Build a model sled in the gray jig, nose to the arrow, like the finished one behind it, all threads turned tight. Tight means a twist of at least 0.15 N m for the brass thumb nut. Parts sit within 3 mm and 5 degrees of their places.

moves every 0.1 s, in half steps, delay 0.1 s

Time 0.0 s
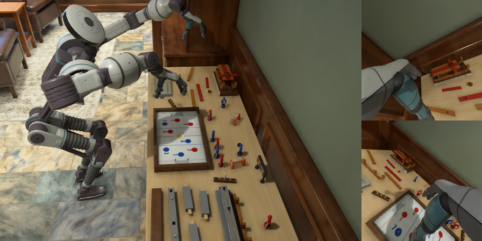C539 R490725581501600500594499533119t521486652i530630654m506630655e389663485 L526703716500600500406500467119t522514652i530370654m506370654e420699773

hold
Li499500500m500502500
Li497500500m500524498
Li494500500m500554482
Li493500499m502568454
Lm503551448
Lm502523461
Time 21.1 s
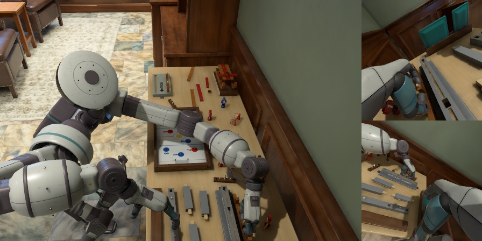C539 R482725391501600500599499484119t521486652i530630654m506630655e347663356 L570777417492600497494502600015t524467633i526417635m508446593e516742538

Lt500496500i500505500
hold
Lt500496500i501505500
Li501505500
Li501505500
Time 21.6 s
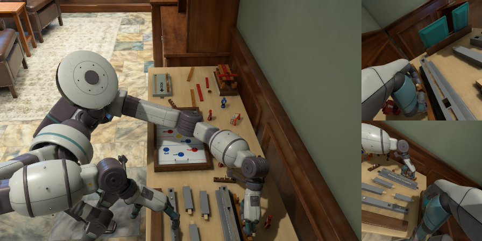C539 R482725391501600500599499484119t521486652i530630654m506630655e347663356 L570777417492600497494502600009t524463633i526421635m508446593e516742538

Lt500498500i500505500
Lt500498500i500502500
Lt500500499i500502499
Lt500497498i501504497m500500497
Lt501494497i502507496m500501496
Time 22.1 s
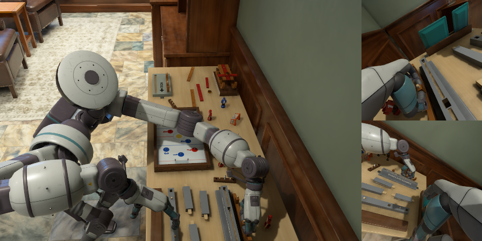C539 R482725391501600500599499484119t521486652i530630654m506630655e347663356 L570777417492600497494502600005t524462633i527426635m508446592e516742538

Li501507497
Lt501492498i501508498m500500496
Lm500500496
Lm500500496
Lt501491497i502508496m500500496
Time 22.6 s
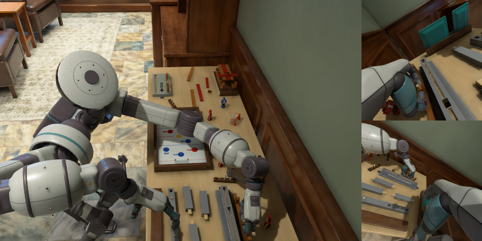C539 R482725391501600500599499484119t521486652i530630654m506630655e347663356 L570777417492600497494502600004t524461633i527428636m508446586e516742538

Lm500500496
L500496500
L500472500t501492497i501508496m500500496
L500444500e506466499
L498414502e506450501
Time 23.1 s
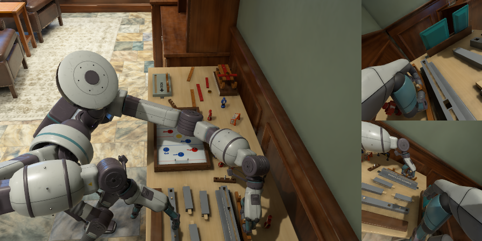C539 R482725391501600500599499484119t521486652i530630654m506630655e347663356 L570773417492600497494503600003t524461633i527428636m508446581e516741538

L495400509m500498499e507446505
L485402535e510456535
L475420563e512474567
L466450592e510500604
L456480610e505518623
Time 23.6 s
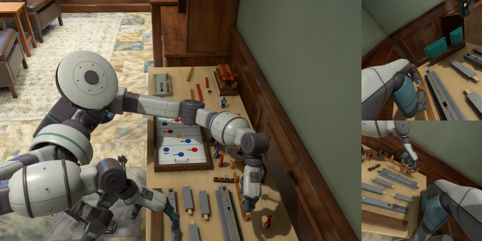C539 R482725391501600500599499484119t521486652i530630654m506630655e347663356 L564748429493600497494503600004t524461633i527428636m508444579e519730551

L454498621e498526630
L452500621e490526629
L450502619e483526624
L452502619e476522621
L452502619501500504500e470518618
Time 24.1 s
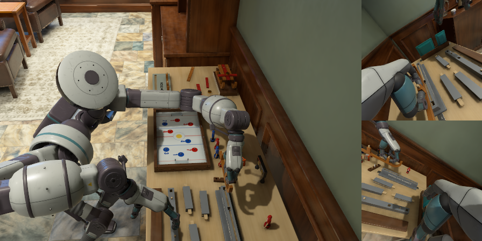C539 R482725391501600500599499484119t521486652i530630654m506630655e347663356 L551748461494600496494503600004t524461633i527428636m508444579e516736586

L452502621e464516617
L452502621e457512614
L452504619e451510613
L452500619
L452502619
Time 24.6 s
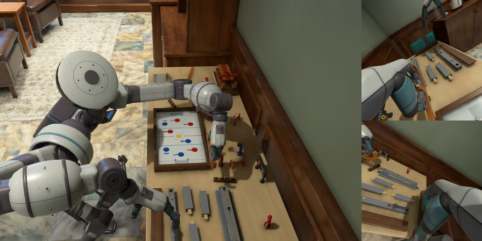C539 R482725391501600500599499484119t521486652i530630654m506630655e347663356 L540748490493600496493504600004t524461633i527428636m508444579e507739611

L452500621
L450502621500498502500e423494605
L452502619e415488604
L452502619e410486599
L452502619e403484594
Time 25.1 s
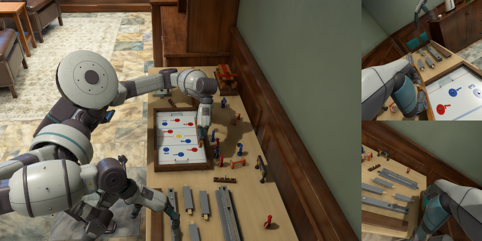C539 R482725392501600500599499484119t521486652i530630654m506630655e347663356 L527748522494600496492504600004t524461633i527428636m508444579e487739641

L452502621e395476589
L452500621e388468584
L450500621e382460577
L452502619e374452572
L452500619
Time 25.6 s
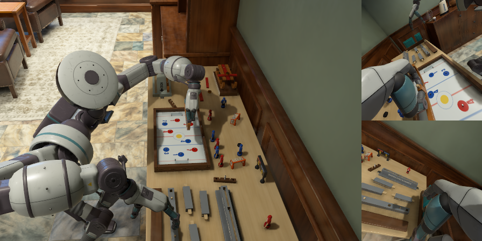C539 R482725392501600500599499484119t521486652i530630654m506630655e347663356 L513748555493600496493504600004t524461633i527428636m508444579e457731665

L452500621
L452500621
L452500621
L452500621502498502500
L452502621e377434505
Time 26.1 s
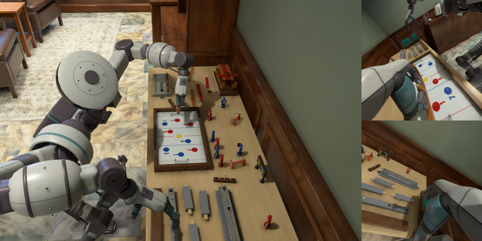C539 R482725392501600500599499484119t521486652i530630654m506630655e347663356 L500748587493600496492504600004t524461633i527428636m508444579e419712678

L452502619e390446497
L452500619e401454491
L452500621e409462488
L452500621
L452500621
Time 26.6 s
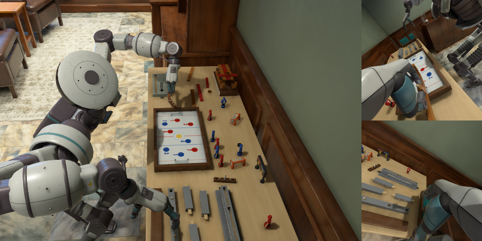C539 R482725391501600500599499484119t521486652i530630654m506630655e347663356 L487748619493600496492504600004t524461633i527428636m508444579e388698677

L452500621
L452502621
L454502621
L454502621
L454506619502498502500
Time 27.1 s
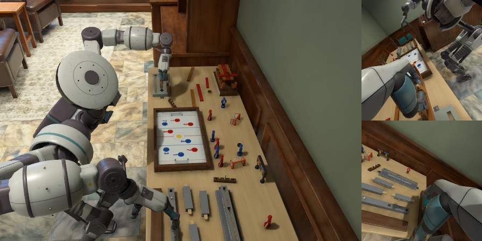C539 R482725391501600500599499484119t521486652i530630654m506630655e347663356 L474748651493600495492504600004t524461633i527428636m508444579e371692673

L454514610
L465534586
L477556558
L489566532
L496560513
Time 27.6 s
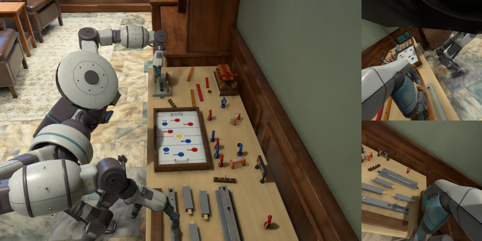C539 R482725392501600500599499484119t521486652i530630654m506630655e347663356 L465759674493600495490504599004t524461633i527428636m508444579e366693672

L498536502
hold
hold
hold
L500520502
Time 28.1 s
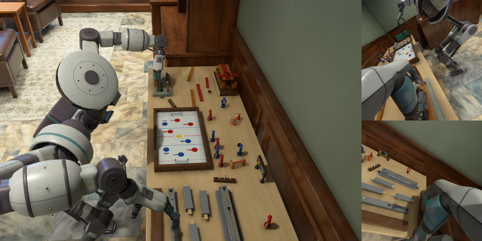C539 R482725391501600500599499484119t521486652i530630654m506630655e347663357 L465764675493600496491503600004t524461633i527428636m508444579e367694672

L500536502
L500528500
hold
hold
hold
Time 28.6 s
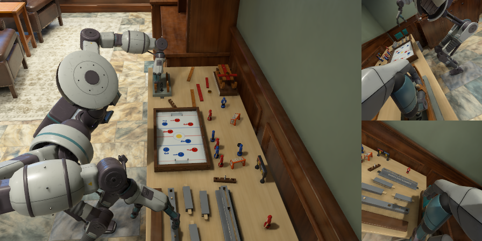C539 R482725392501600500599499484119t521486652i530630654m506630655e347663357 L465769675493600496491503600004t524461633i527428636m508444579e367694673

hold
hold
L502502500499500506500
L506506501497498519500
L510510500496498525500
L510514500498498525500
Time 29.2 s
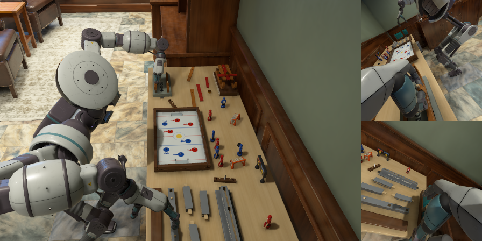C539 R482725391501600500599499484119t521486652i530630654m506630655e347663357 L465769675487599495490504599004t524461633i527428636m508444579e371694674

L506512501499500520500
L502508500500500512500
L500504500
L502502500
L504502499501500496500
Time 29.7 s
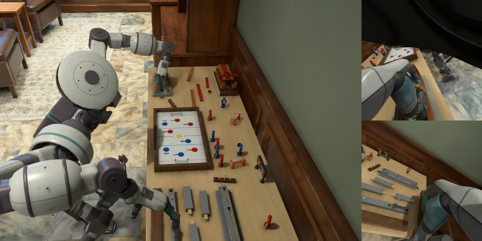C539 R482725392501600500599499484119t521486652i530630654m506630655e347663357 L465772675472596493489504599004t524461633i527428636m508444579e380695676

L500502500502500486500
L492502501503500477500
L490506500501500478500
L492510499501500482500
L494510499501500484500
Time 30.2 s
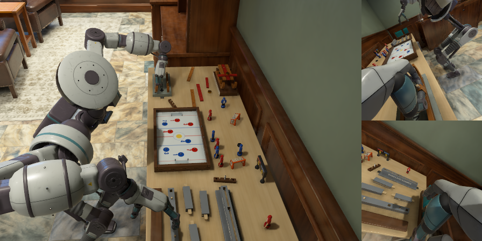C539 R482725391501600500599499484119t521486652i530630654m506630655e347663356 L465773675485599495489504599004t524461633i527428636m508444579e373695674

L496506501500500488500
L498504500
hold
hold
L500500500
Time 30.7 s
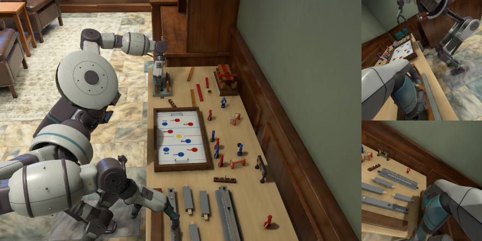C539 R482725391501600500599499484119t521486652i530630654m506630655e347663356 L465774675494600495489504599004t524461633i527428635m508444579e368695673

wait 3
L500502500t502494498i501506497
Lt500498499i500502499
Lt500501500i500499500
hold
Lt500501500i500499500
Lt500501500i500499500
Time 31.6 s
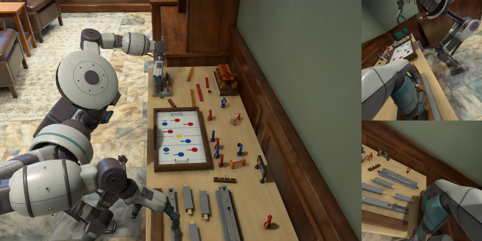C539 R482725391501600500599499484119t521486652i530630654m506630655e347663357 L465774675493600495489504599007t524463633i527426636m508444579e368695673

Lt500504500i500497500
Lt500508500i499490499m500501504
Lm500502509
Lt500502501i499494500m500502509
Lt500498500m500500509
Lt500497500
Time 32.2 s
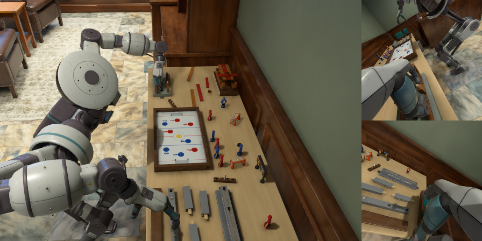C539 R482725391501600500599499484119t521486652i530630654m506630655e347663357 L465774675493600495489504599018t524470633i526417635m508446587e368695673

Lm500499504
Lt500499500m500500502
L500492500
L500472500
L500448500
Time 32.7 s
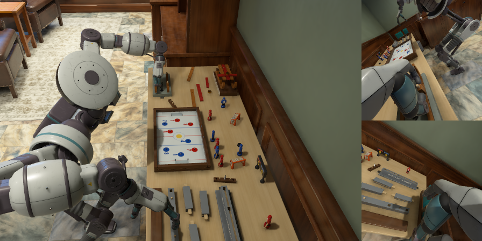C539 R482725391501600500599499484119t521486652i530630654m506630655e347663357 L465774675493600495489504599015t524467633i526417635m508446593e368695673

L502424498500502500500
L508412489500508500500t500502500i499498500
L523416466500526500500t500503500i499497500
L538432444500542502500t500503500
L549460426500556502500
